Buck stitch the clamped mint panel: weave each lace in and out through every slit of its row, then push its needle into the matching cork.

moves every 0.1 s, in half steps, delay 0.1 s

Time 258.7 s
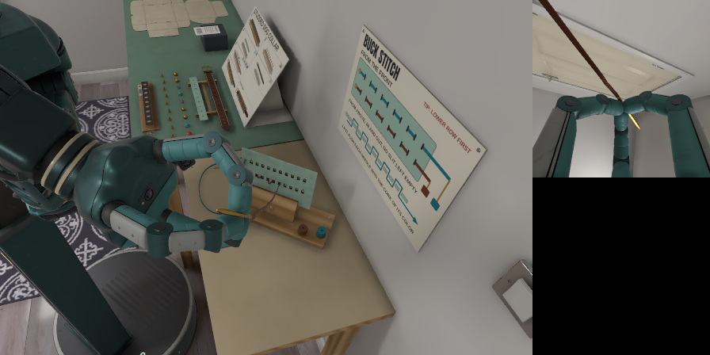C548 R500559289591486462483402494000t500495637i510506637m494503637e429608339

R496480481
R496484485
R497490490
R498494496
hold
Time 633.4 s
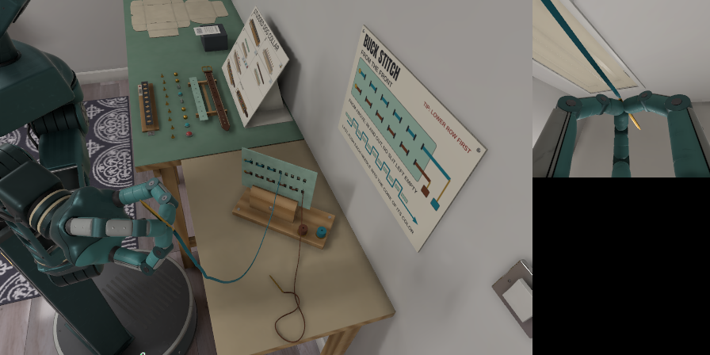C548 R479587307591465478478414546000t500495638i510506638m494503638e419658336

R499598584472474515500
R499596586472472515500
R498592590472472515500
R496590592470472513500
R496586594468472513500
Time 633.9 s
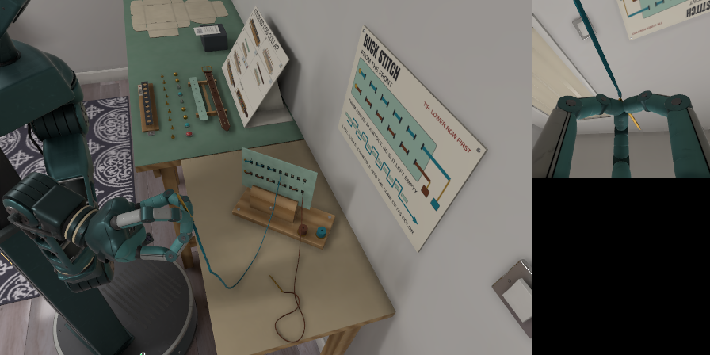C548 R479613330597475507476425561000t500495638i510506638m494503638e416680344

R498584596468472515500
R500582597466472515500
R502580597464470514500
R510580598462468516500
R518578598460468516500
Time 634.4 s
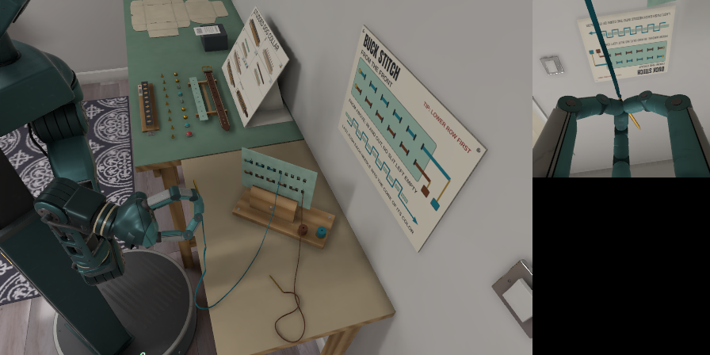C548 R478636356593494536467442575000t500495638i510506638m494503638e416695356

R536574592458470514500
R555570584460474514500
R579566573468484517500
R594560560478496518500
R601560553486506519500
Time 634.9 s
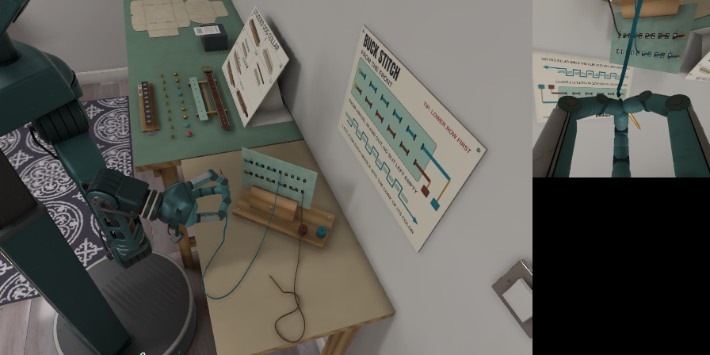C548 R490657380581523555455464582000t500495638i510506638m494503638e427702372

R602564547490512519500
R594570544492518521500
R580574541490522521500
R562570537488522519500
R545560529488520517500
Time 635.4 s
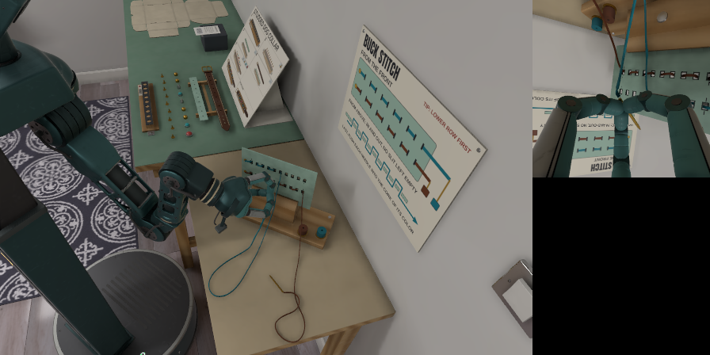C548 R515676393579543543469466589000t500495638i510506638m494503638e439705394

R528544519491516511500
R517530514493512507500
R507516507
R502506502498502502500
hold
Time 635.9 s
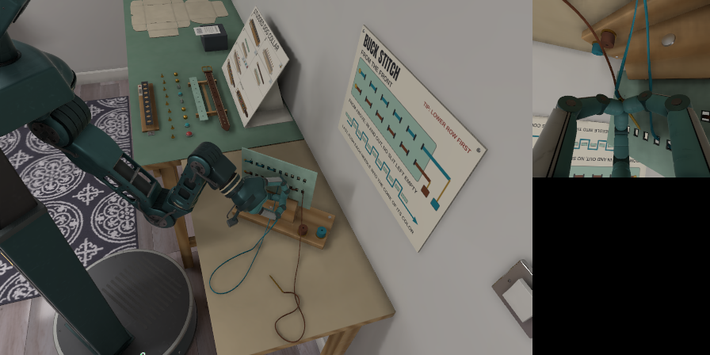C548 R522687398579553530483471594000t500495638i510506638m494503638e440707404

hold
hold
R501492506
R502486514
R504486517
R503488512
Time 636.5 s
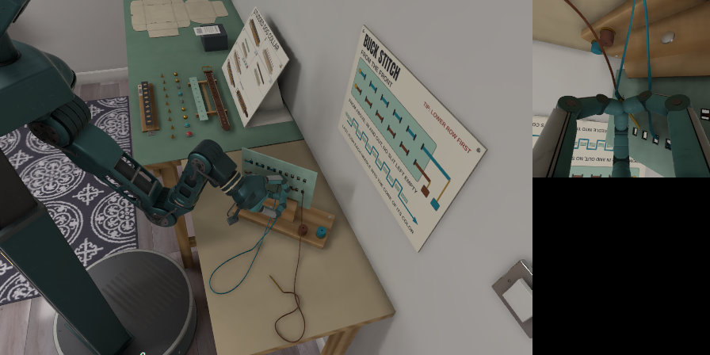C548 R522686400579554530484471594000t500495638i510506638m494503638e441706405

R503488510
R503490510
R503490512502500498500
R503490512
R502490514504500498500
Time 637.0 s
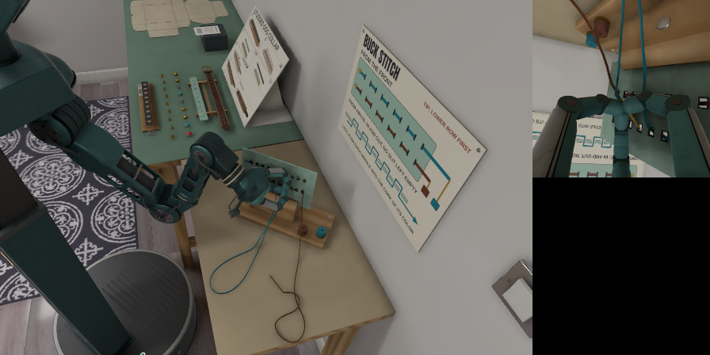C548 R523683403579553530484471594000t500495638i510506638m494503638e443705407

R502490514506500499500
R501492510508500499500
R501496506508500499500
R502500502510500497500
R502500502514500498500
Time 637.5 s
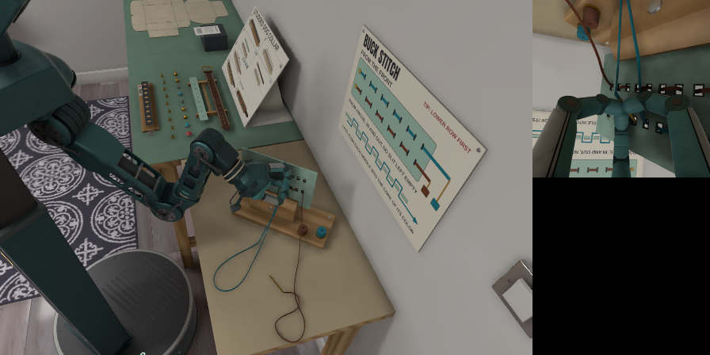C548 R524681406580551533483466592000t500495638i510506638m494503638e444704407

R500500502514500498500
R500500500510500497500
R502500500506500499500
hold
hold
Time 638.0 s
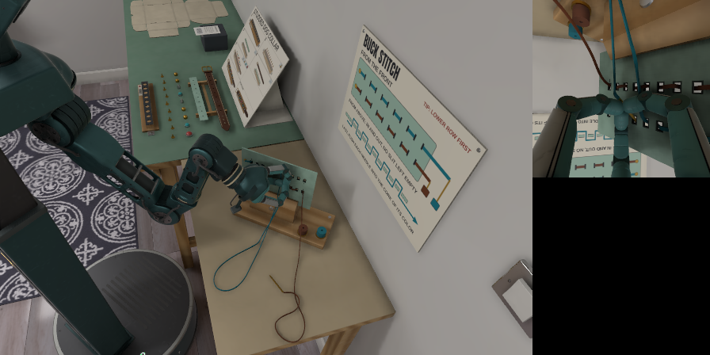C548 R524681406581546538483458589000t500495638i510506638m494503638e443705405

Rt500512491i485492488m514492487
Rt500510493i488493491m511493490
R502504500t500508494i491495493m509495492
R502506498t500507495i492496494m508496494
R502512496t500506496i493496495m506496495
R501516492i494497496m506497496
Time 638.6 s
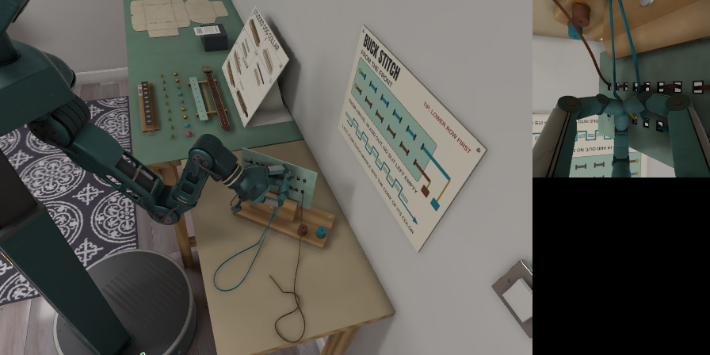C548 R524681406581545538482458589000t500495638i510506638m494503638e442705405

R501522488t500505497i495497497m505497496
R502526484m505497497
R500530482i496497497m505497497
R502528482t500504497m505497497
R500526484i496497497
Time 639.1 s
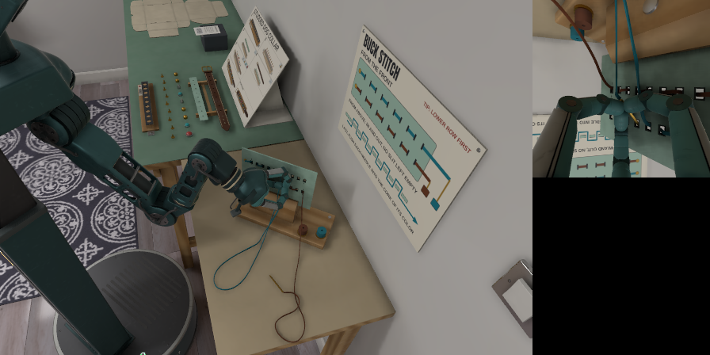C548 R524683405581544538482457589000t500495638i511506638m493504638e440706405

R499522490t500504498i496498498
R498512496m504497498
Ri498499499
R500500500t500504497
hold
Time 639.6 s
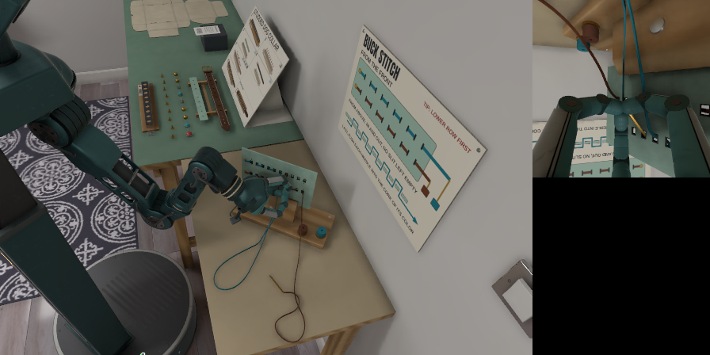C548 R524687402581545538483457589000t500495638i509505637m493504638e438708404

hold
hold
hold
hold
hold
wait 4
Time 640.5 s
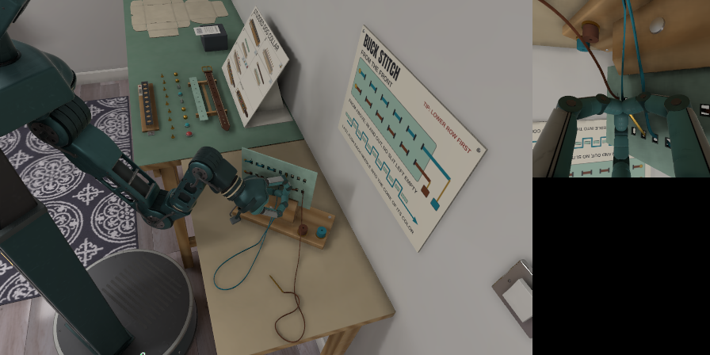C548 R524687402581546538483457589000t500494639i509505637m493504638e438708404

hold
hold
hold
hold
hold
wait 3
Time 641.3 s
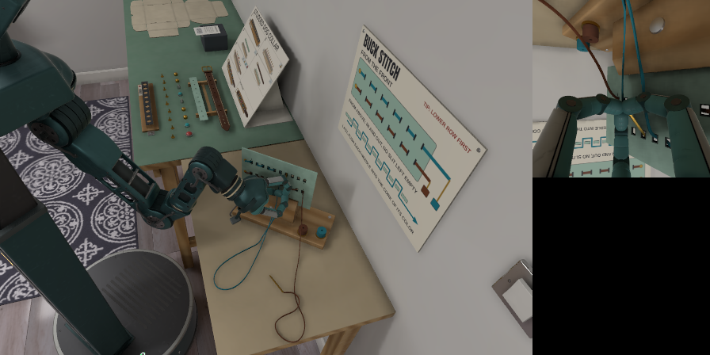C548 R524687402581546538483457589000t500494639i508505636m493504638e438708404

hold
hold
hold
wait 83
R500498500t500506496i496498497m507496495
R498492500498500496500t500508494i494496495m509495493
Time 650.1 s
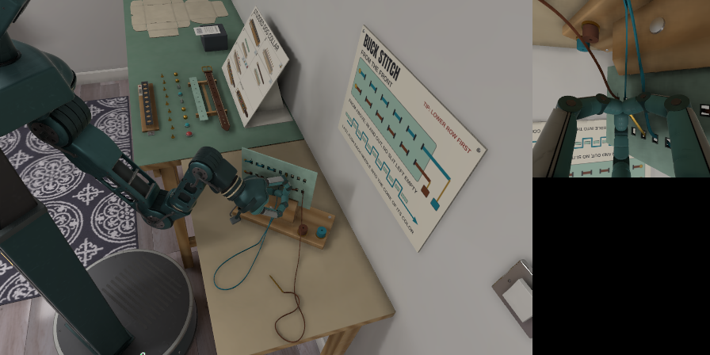C548 R524687402581546538483457589000t500494639i508505636m493504638e438708404

R496482500497500494500i493496495m510494492
R496476504495498493500t500508494
R497474508495498491500
R499474510495498491500
R499478512495498491500
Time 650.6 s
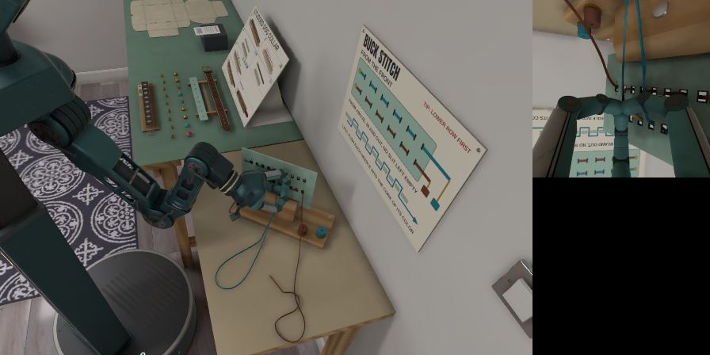C548 R523682403583542537479461590000t500495638i508505636m493504638e439707404

R501482512495500491500
R501488510497500494500
R501490508496500496500
R501490506496500496500
R501490506
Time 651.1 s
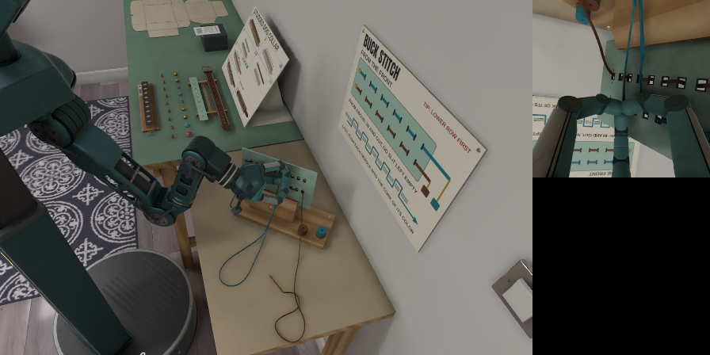C548 R523677405585539536477466591000t500495638i508505636m493504638e439707406

R501490506498498496500
R501490506
R501492506498500498500
R501490506
R499490506
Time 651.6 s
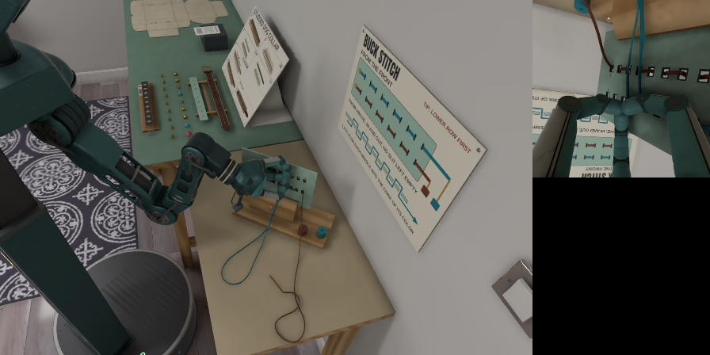C548 R524675407586537536475469592000t500495638i508505636m493504638e440707407

hold
hold
Rt500505495i495497496m507496494
R502500500t500503497i498499499m504497497
Rt500502497
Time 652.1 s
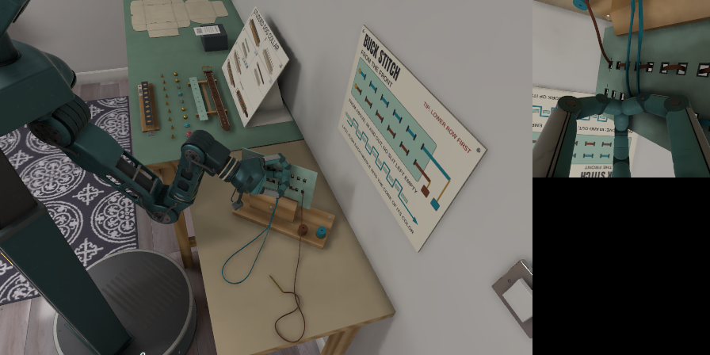C548 R524674408586537536475469592000t500494638i508505636m493504638e441706407

Rm504498497
hold
Rt500503497
Ri498499498m503498497
Rt500502497
Rt500498498i500500499m500500498
Rt500492499i504502500m494503499
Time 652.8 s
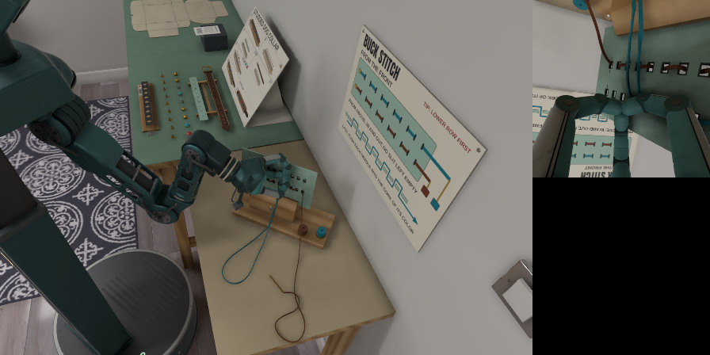C548 R524674408586537536475469592000t500493637i508504635m493504637e441706407

Rt500489500i506503501m491505500
hold
Rt500496500i504502501
Ri503502501m499501500
Rt500501500
R498500500t500501500
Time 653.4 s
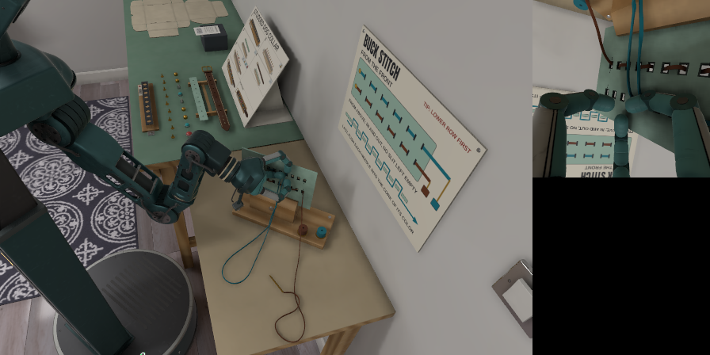C548 R524674407586537536475469592018t500482636i513508636m485509637e441706407

R495502491i502501501
R492504485i502501501m501500500
R490502481t500501500i500500501m501499500
R486500480i499500500
R476494477
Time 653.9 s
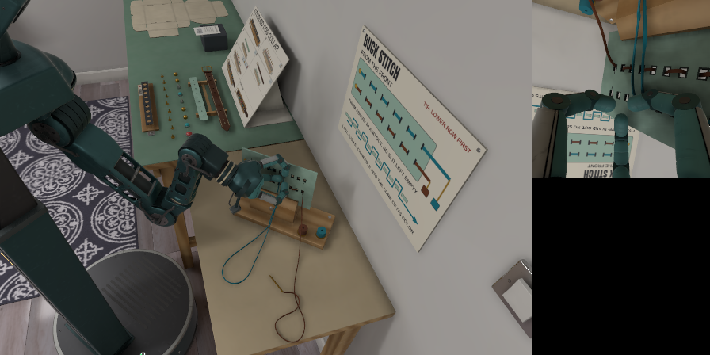C548 R522674404586537536475469592018t500483636i515509637m485508637e440707405

R472486475500502498500
R492468481501508494500
R515448490501514490500
R531428495505522487500
R537412496512530483500
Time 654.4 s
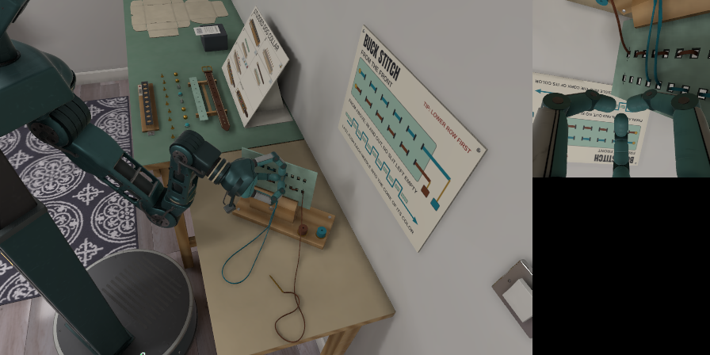C548 R521666399590532529481469593017t500484636i514508637m486508637e442705403

R540400500520538478500
R538398506529542473500
R533410514537542472500
R528428517541540474500
R522448518541540476500
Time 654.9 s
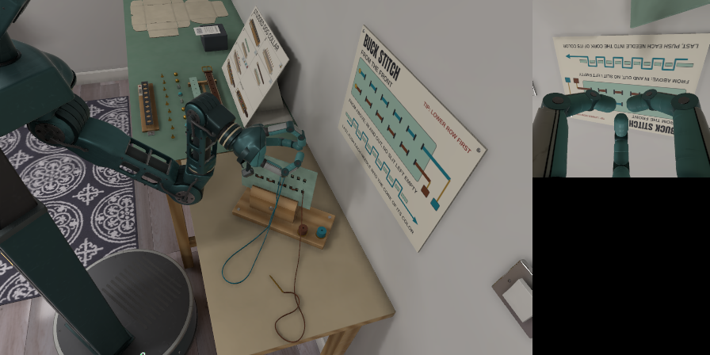C548 R531640400600507500504447585016t500484636i514508637m486508637e456692413

R520462522543540474500
R515478526543540474500
R513494528543540474500
R511508529541540474500
R507518531541540474500
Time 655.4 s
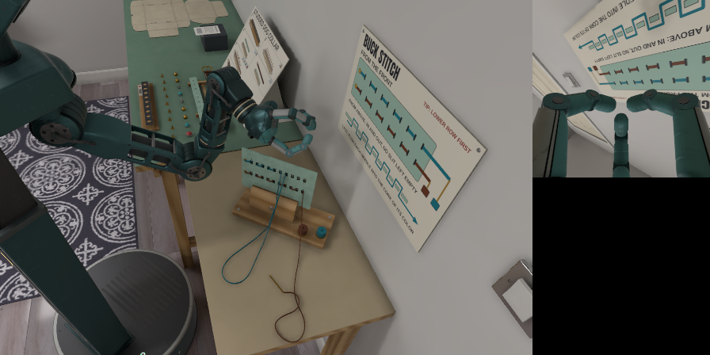C548 R535633405593492463514417554016t500484636i514508637m486508637e460685429

R502530534539542472500
R500540536535542472500
R496552540533544469500
R492562541532544467500
R488572541530544467500
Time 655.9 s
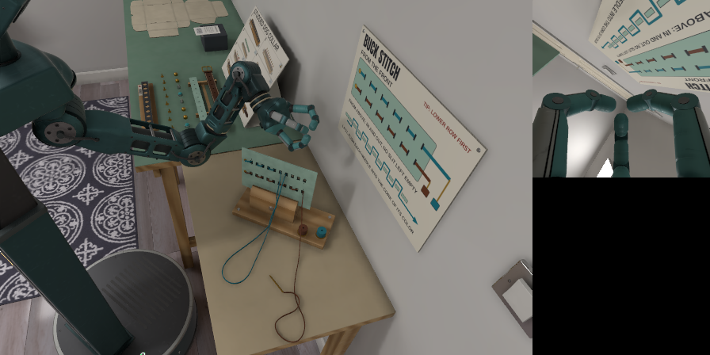C548 R534644414568488427504402520016t500484636i514508637m486508637e457683441

R486578539530544467500
R484582537530544465500
R485586531528544465500
R485588525528544465500
R486586517530544465500
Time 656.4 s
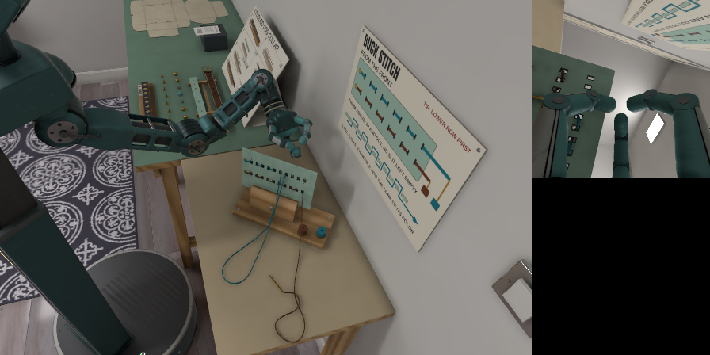C548 R530665423529494405476403499016t500484636i514508637m486508637e455681449

R487576509529544469500
R488566501527542473500
R492548497524534478500
R494534495520528482500
R497518494515520488500
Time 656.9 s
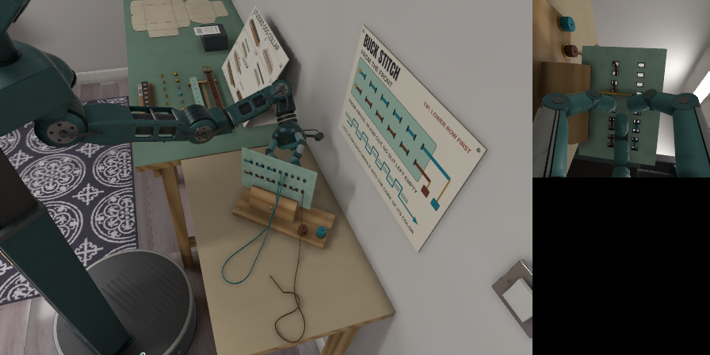C548 R526683424494514401450414491016t500484636i514508637m486508637e461669450

R498510496511514493500
R498506498506506497500
R500500500502502498500
R500500500
hold
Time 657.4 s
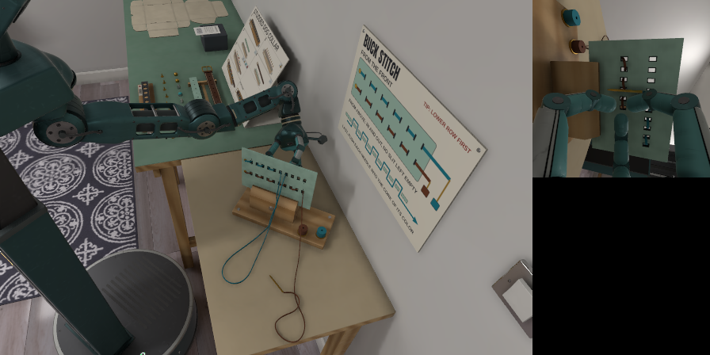C548 R525686423486521403445417490016t500484636i514508637m486508637e464664449

R500500496
R500492484500504500500
R499486472500510500500
R500480464500514502500
R500480460502514502500
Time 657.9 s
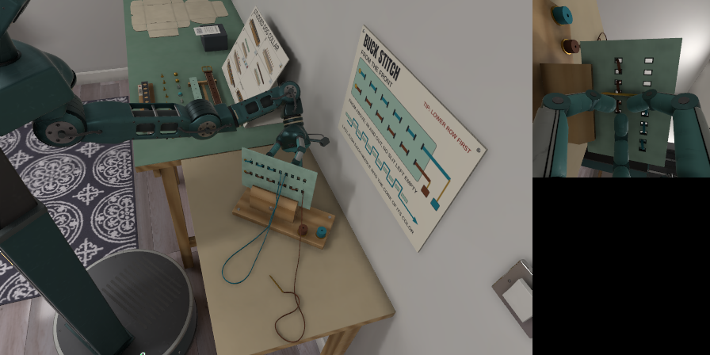C548 R525684419482520404445417493016t500484636i514508637m486508637e465662448

R500486464502512500500
R497496472500508500500
R494502479500506500500
R494504483500506500500
R497502490
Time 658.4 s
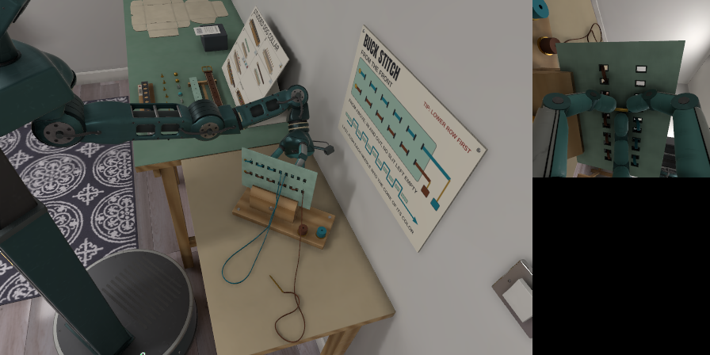C548 R524682412473521406445417497016t500484636i514508636m486508636e468659443

hold
hold
Rt500503500i498499501m502499501
Rt500505500i497498501m503498501
Ri497498501m503498501
Rt500505500i497498501m503498501
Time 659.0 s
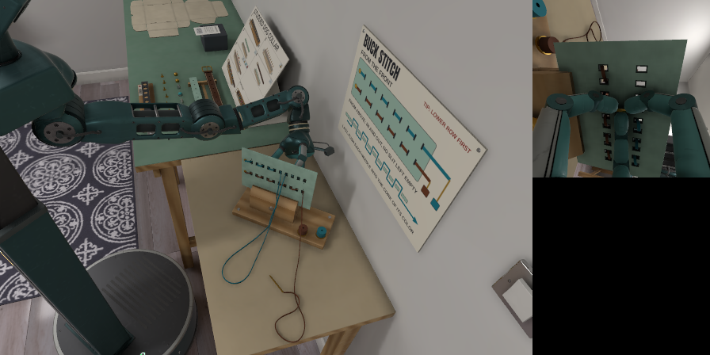C548 R524682411472521406445417498009t500487636i511506636m489506635e468659443

Rt500504500i497498501m503498501
Rt500505500i497498501m499501501
Rt500506500i501501501
Rt500506499
Rt500506499
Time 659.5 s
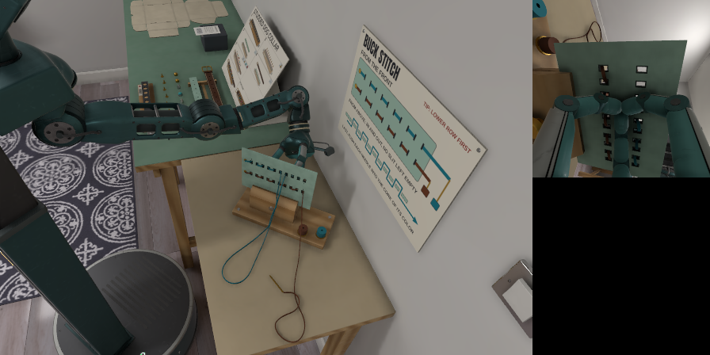C548 R524682411472521406445417498002t500493638i508505636m490506636e468658442

Rt500502498i499500500
Rt500504496i495497498m504498498
hold
R498500496t500505496i495497497
R502498504500496500500m505497498
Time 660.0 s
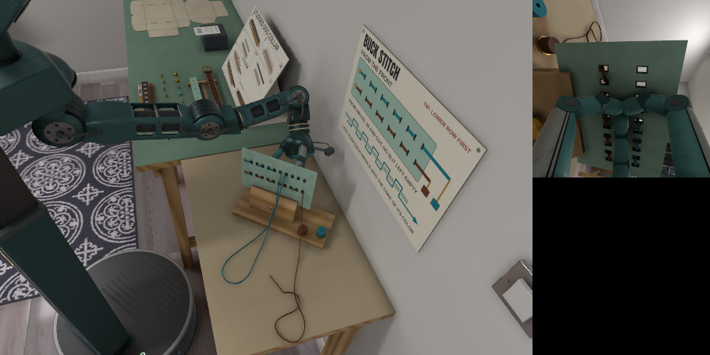C548 R524682411472521406445417498002t500494638i508505636m489506635e468659442

R507496513500492500500t500506495i494497496m506497497
R508496521500492500500m507496496
R508496521500494500500t500507494i493496495
Ri492496494m508495495
Rt500508494i492495494
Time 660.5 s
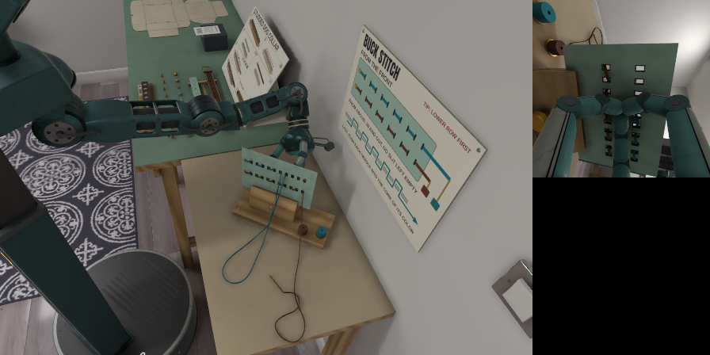C548 R526681415477521405445417495002t500494638i508504636m489506636e468657444

R500500500t500509493i491495493m509495494
Rm510494493
Ri490494492
Rt500510492i489494491m511493492
Rm512493491
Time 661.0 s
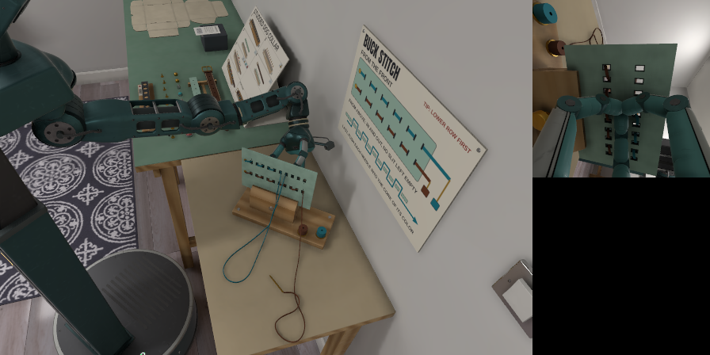C548 R526681415477521405445417495001t500494638i508504636m490506636e468656445

R499504506506500499500t500511491i488493490
R498510518513500495500i488493489m513492490
R496520534523500494500t500511490i487493488m514492489
R495530548533500491500t500512490i486492488
R494538560543502489500i486492487m515491488
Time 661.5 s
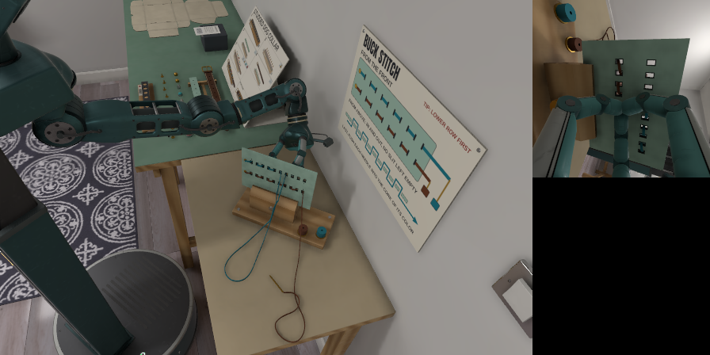C548 R525685420478533408442420485001t500495637i508504636m489506636e467658446

R493548570552502487500t500513489i485491487
R494552578556502486500i485491486m516491487
R496556580558502484500
R498558580560502484500
R498558580562502484500
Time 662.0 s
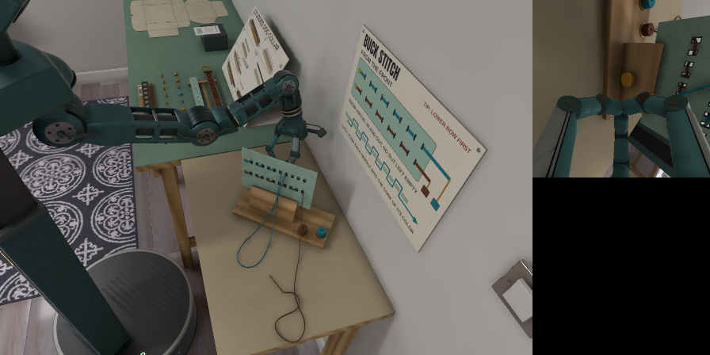C548 R524699441484575436433444451001t500495637i507504636m489506636e464667446

R498556578562500484500
R498554578560500486500
R499548570556502488500
R499540562550502487500
R499536548539502490500
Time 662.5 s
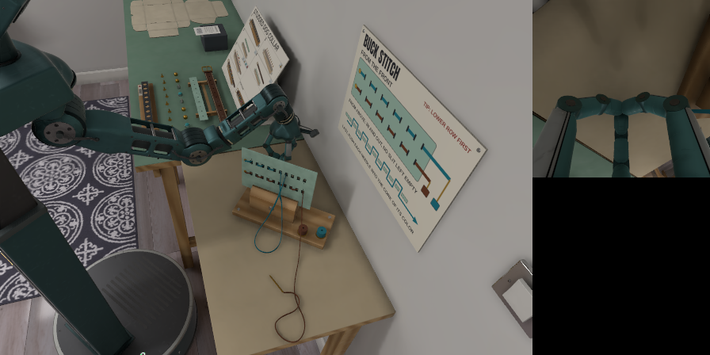C548 R524714463495598483428485432001t500495637i507504636m489506636e459682440

R501534530527502493500
R502532516515500496500
R501530506506500499500
R500520502
R498510498
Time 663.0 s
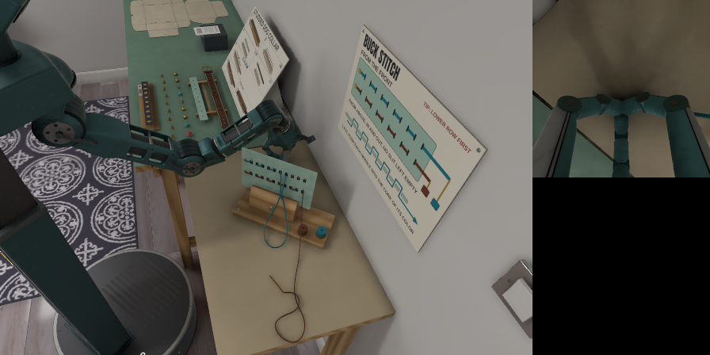C548 R524722469500600500427500431001t500495637i507504636m489506636e454690437

hold
R500504500500500500500
hold
hold
hold
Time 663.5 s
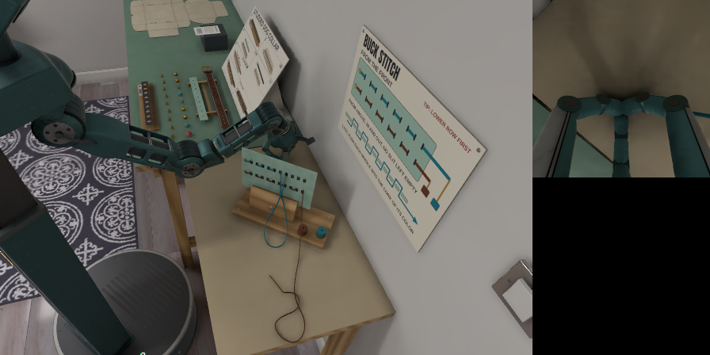C548 R524722469500600501427501432001t500495637i507504636m489506636e454690437

hold
hold
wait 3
Rt500512490i486492487m515491488
Rt500504494i493496493m509495493
Rt500493498i503502498m501500498
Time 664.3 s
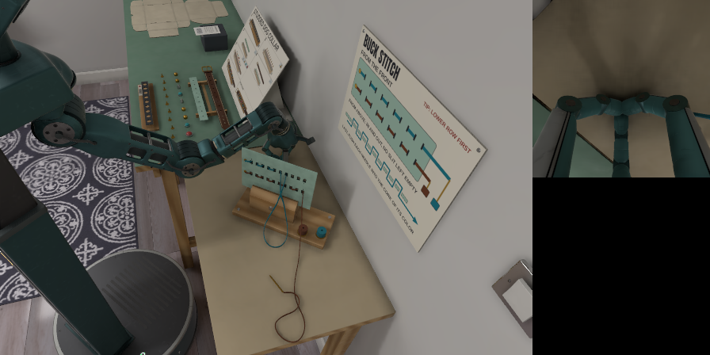C548 R524722469500600501427501432001t500495637i507504636m489506636e454690437

Rt500489499i507504500m497502500
Rt500489501i508504502m496502502
Rt500495501m496502502
Ri502501501
R500498500
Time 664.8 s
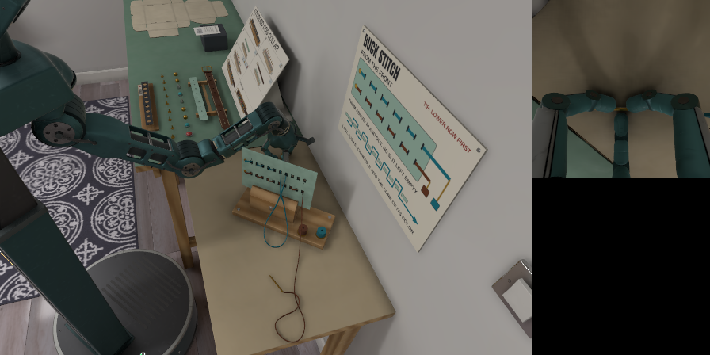C548 R524723469500600500427500432017t500483637i514508637m486508636e454691437

R500494500
R500482500500496500500
R500478500500488500500
R498484500500476500500
R496492502500462500500
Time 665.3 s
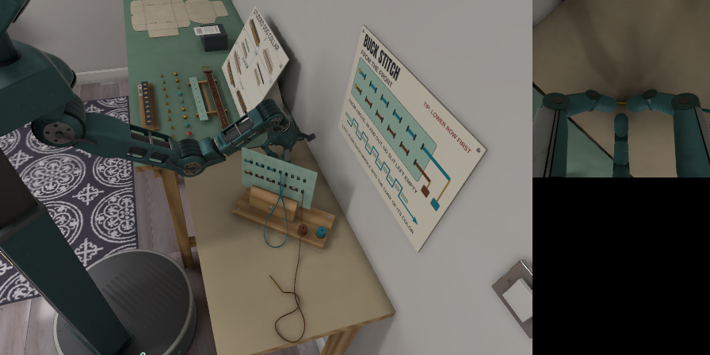C548 R524719469500600500432500427017t500484636i515508637m485508637e455689437

R494492501500450500500
R494490501500442500500
R494490501500438500500
R494488501500438500500
R494490501500440502500
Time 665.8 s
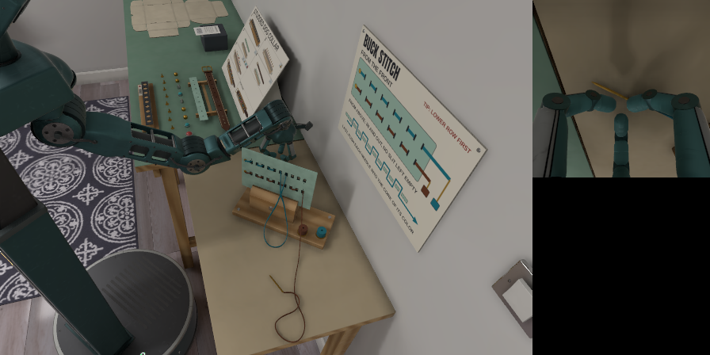C548 R522717470501600500475500403017t500484636i515508637m485508637e458685435

R496490502500444502500
R496492502500452500500
R496494500500464500500
R496496500500474500500
R498496500500484500500
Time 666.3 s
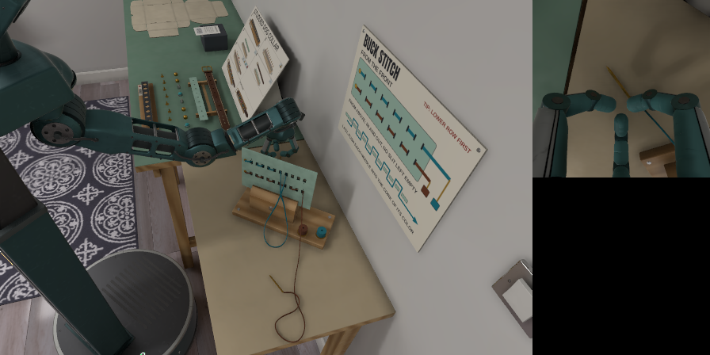C548 R521715470500600500518500402017t500484636i515508637m485508637e463677435

hold
hold
R505512507
R511524511
R513528511
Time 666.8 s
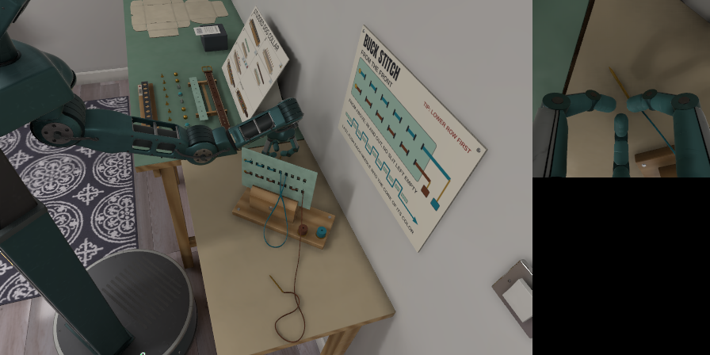C548 R522716471500600500523500403017t500484636i515508637m485508637e464675436

R511524509500502500500
R506522505
R500520500
R497514494
R497506488
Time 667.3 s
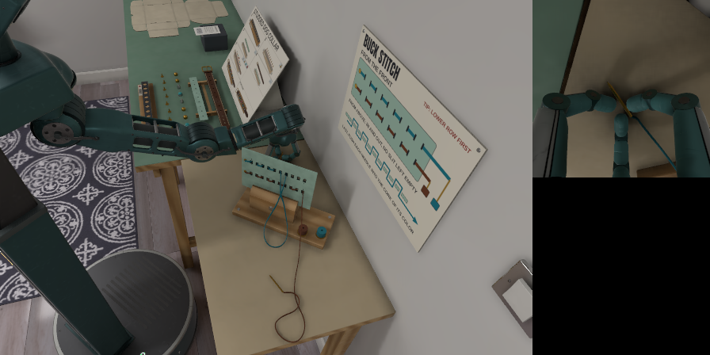C548 R523722472500600500522500402017t500484636i515508637m485508637e465673436

R497504488
R497504490
hold
R498504498
Rm501500500
hold
Rt500503500i498499500m502499500
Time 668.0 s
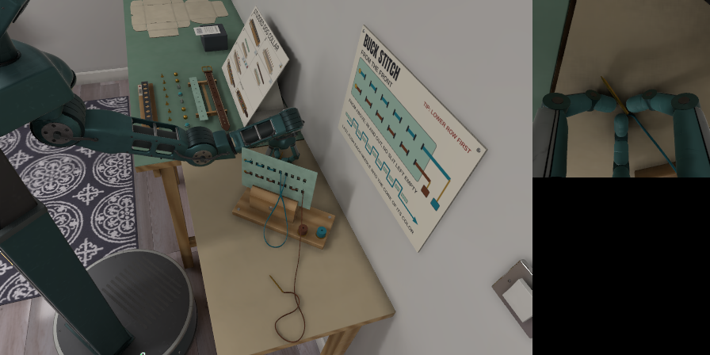C548 R523723470500600500522500402016t500484636i514508636m486508636e464676435

Rt500505500i496498500m504498500
hold
Rt500504500i496498500m504498500
Rt500504500i496498500m504498500
Rt500504500i496498500m504498500
